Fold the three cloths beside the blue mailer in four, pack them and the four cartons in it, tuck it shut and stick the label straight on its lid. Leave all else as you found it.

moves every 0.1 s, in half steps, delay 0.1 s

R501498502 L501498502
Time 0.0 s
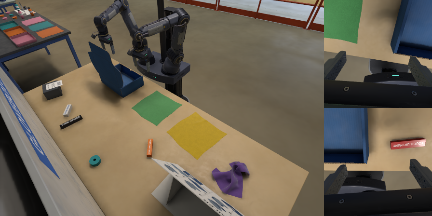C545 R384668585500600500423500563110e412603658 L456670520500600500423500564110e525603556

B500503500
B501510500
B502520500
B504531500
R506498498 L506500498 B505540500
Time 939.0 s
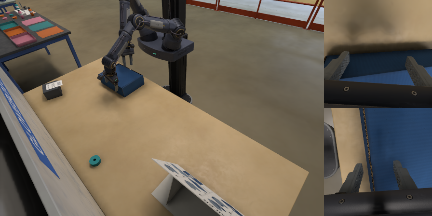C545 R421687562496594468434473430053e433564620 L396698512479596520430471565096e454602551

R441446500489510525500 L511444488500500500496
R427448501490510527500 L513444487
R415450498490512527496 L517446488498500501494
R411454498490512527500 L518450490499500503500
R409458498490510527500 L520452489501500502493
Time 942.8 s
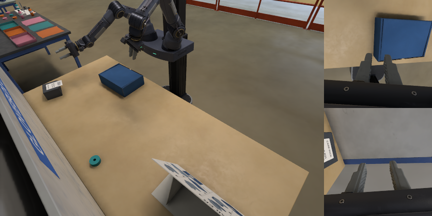C545 R306648540419512442490401492040e415596598 L448635496471594518432466565021e496562555

hold
R501500502 L501500502e490506503
R501512502e499518498 L501512502e490516503
R501528502e499534498 L499528503e494532500
R503542501e497546499 L501544502e497542497
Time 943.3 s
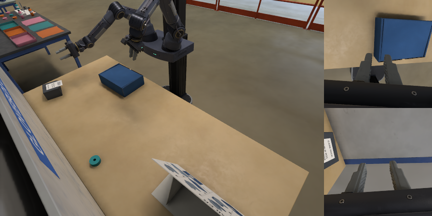C545 R306651540420512442490401492040e415600598 L447639496471594518432466565021e495565556

R501550502e497552497 L501552502e497544497
R501546504e497548497 L501546504e497542499
R501540504e497544499 L501538504e497542499
R501534502e498540501 L501534502e498540501
R501538502e497544499 L501538502e497542499
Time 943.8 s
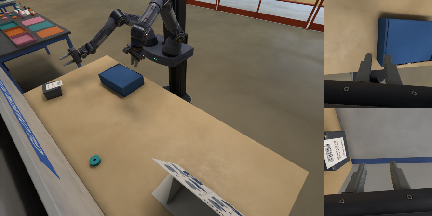C545 R306662540419512442490401492040e415610598 L447650496471594518432466565021e495574556

R501538502e497544499 L501538502e497542499
R501536502e498542501 L503536501e498542501
R501534504e498540501 L503534503e498542501
R501528504e501536502 L501528504e499540503
R501512502e501522502 Le498526501
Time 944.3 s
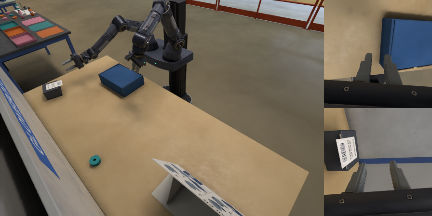C545 R306674540420512442490401492040e415622598 L448661496471594518432466565021e495587556

Re498508501
L501498502
hold
hold
hold
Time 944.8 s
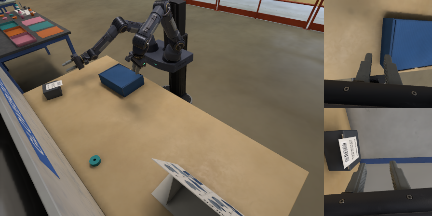C545 R306674540419512442490401492040e415623598 L448661496471594518432466565021e495588556

R501506502e498510501 L501506502e497510499
R501520502e498526501 L501520502e497524499
R501536502e499540498 L501536502e497538499
R501546502e499548496 L501548502e497544497
R503548501e497550497 L501550502e497544497
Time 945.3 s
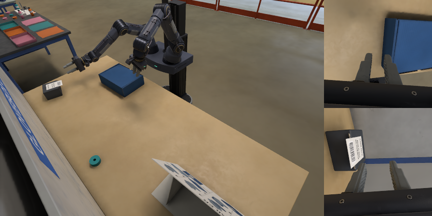C545 R306681540420512442490401492040e415630598 L447669496471594518432466565021e495595556

R501542502e497546499 L501542502e497542499
R501538504e497542499 L501536504e498540501
R501538504e498542501 L501536504e498540501
R501530502e499538503 L501530502e498540501
R501514502e501524502 L501514502e500530500
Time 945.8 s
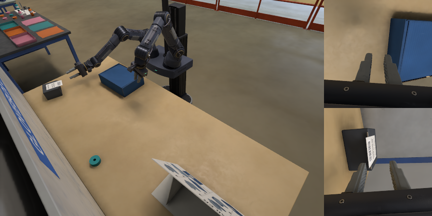C545 R306692540419512442490401492040e414641598 L447680496471594518432466565021e495605556

Re501508502
hold
hold
hold
R494502496498502501497
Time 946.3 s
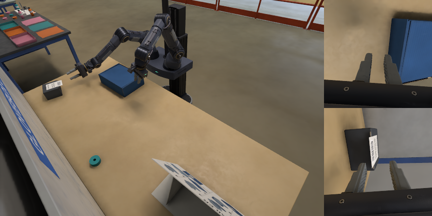C545 R306693540419512442490401492040e415641598 L447680496471594518432466565021e495607556

R489506491498502501494
R481512487
R476516485500502500490
R475516481
R477514482
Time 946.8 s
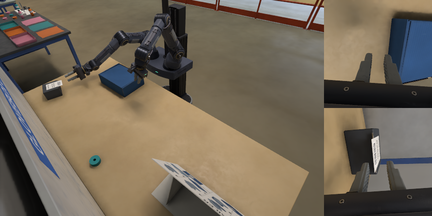C545 R302696536419512443490401493030e412647597 L447680496471594518432466565021e495607556

R480512485498502501500
R484508490
R492504494
R498500501501500502497
R501498504501500502497
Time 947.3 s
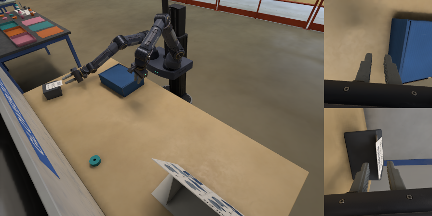C545 R297698533418511444491401494030e409655595 L447680496471594518432466565021e495607556

hold
R501498502500500500497
hold
hold
hold
R495498497
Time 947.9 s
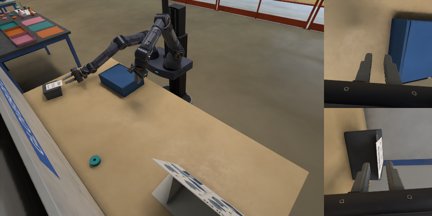C545 R297698533418511444491401493027e409655595 L447680496471594518432466565021e495607556

R487498492499500498495
R482498489
R481498487
R481500487
R484500490
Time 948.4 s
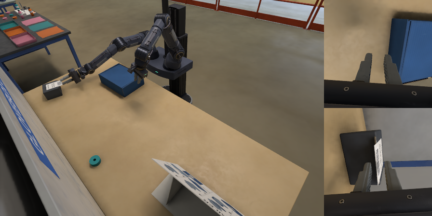C545 R292699530418512444490401493022e405661596 L447680496471594518432466565021e495607556

R491498497
R500498500498498501497
hold
R501498504500500500500
R501498502500500500491
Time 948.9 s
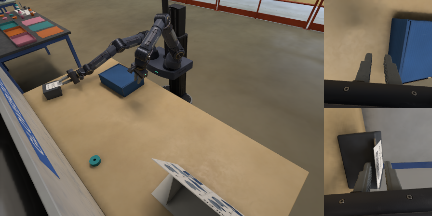C545 R291699529418511443490401494019e403662597 L447680496471594518432466565021e495607556

R501498502500500500500
hold
hold
R501498502500500500495
hold
hold
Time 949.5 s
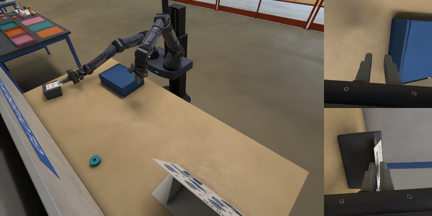C545 R291699529418511443490401494007e403662597 L447680496471594518432466565021e495607556

R501498504500500500494
hold
hold
hold
hold
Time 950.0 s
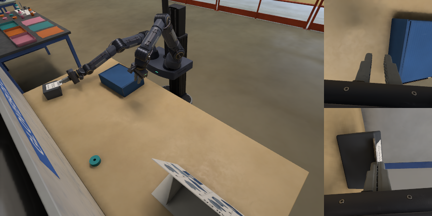C545 R291698529418511443491401494000e403662597 L447680496471594518432466565021e495607556

hold
hold
hold
hold
hold
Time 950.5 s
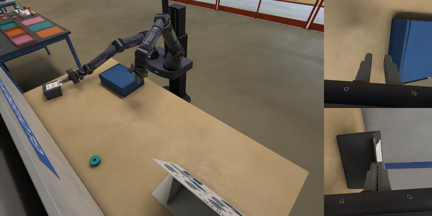C545 R291698529418511443491401494000e403662597 L447680496471594518432466565021e495607556

R503500503
R503498503
R506496504
R506492504
R508490506
